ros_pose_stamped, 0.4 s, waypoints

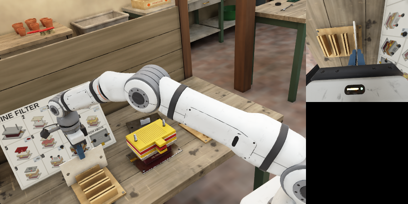R 429 -629 118, 0 0 -100, 8 -100 0, 4. Base. Camera 498 213 771, -37 -78 -52, -86 49 -14
pose: {position: {x: 0.4295, y: -0.6288, z: 0.1184}, orientation: {x: -0.999, y: -0.039, z: 0.001, w: 0.002}}
gripper: {position: 0.0038}
base: {forward: 0.0000, left: 0.0000, turn_left: 0.000}

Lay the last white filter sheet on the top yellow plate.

pose: {position: {x: 0.4296, y: -0.6289, z: 0.1321}, orientation: {x: -0.999, y: -0.039, z: 0.001, w: 0.002}}
gripper: {position: 0.0003}
